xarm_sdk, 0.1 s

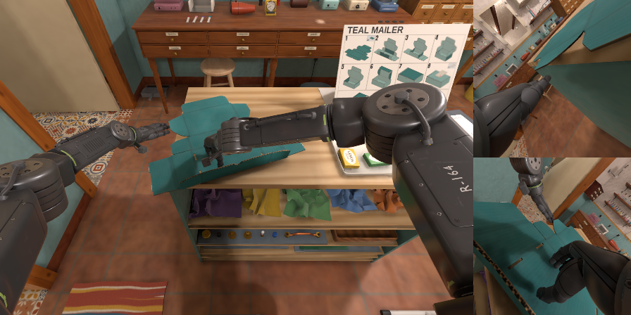R 562 66 852, 3 1 -100, 84 54 3, 46, tips 13 10 104, 17 69 106, 3 68 105, -10 68 103, -23 71 92. L 698 297 766, 14 -6 -99, -92 36 -16, 24, tips 47 -87 62, 23 -120 82, 3 -129 85, -15 -121 82, -33 -101 74. Base. Head 0 50. Camera 132 1 1375, 64 0 -77, 0 -100 0
right.set_servo_cartesian([562.2, 65.9, 852.2, 178.2, 0.2, 122.5])
right.set_gripper_position(480)
right.move_thumb(12.9, 10.2, 104.4)
right.move_index(17.2, 68.6, 105.5)
right.move_middle(3.2, 68.2, 105.2)
right.move_ring(-10.2, 68.3, 102.5)
right.move_little(-23.4, 70.6, 92.0)
left.set_servo_cartesian([698.3, 297.2, 766.1, -171.0, -0.4, -111.7])
left.set_gripper_position(258)
left.move_thumb(47.1, -87.4, 62.1)
left.move_index(22.7, -120.4, 81.8)
left.move_middle(3.3, -128.6, 85.2)
left.move_ring(-14.5, -121.3, 82.2)
left.move_little(-33.1, -101.1, 74.4)
base.move(0.0, 0.0, 0.0)
head.move(-0.1, 50.0)

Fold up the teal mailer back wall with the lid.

right.set_servo_cartesian([561.0, 65.9, 836.7, 178.0, 0.3, 122.6])
right.set_gripper_position(478)
right.move_thumb(12.9, 10.0, 104.1)
right.move_index(17.2, 68.8, 105.5)
right.move_middle(3.1, 68.1, 105.7)
right.move_ring(-10.2, 68.5, 102.5)
right.move_little(-23.6, 70.8, 92.0)
left.set_servo_cartesian([708.4, 279.9, 764.9, -170.9, -0.1, -111.4])
left.set_gripper_position(263)
left.move_thumb(46.7, -86.7, 62.4)
left.move_index(22.7, -120.5, 81.6)
left.move_little(-33.4, -102.5, 71.7)
base.move(0.1, 0.0, 0.0)
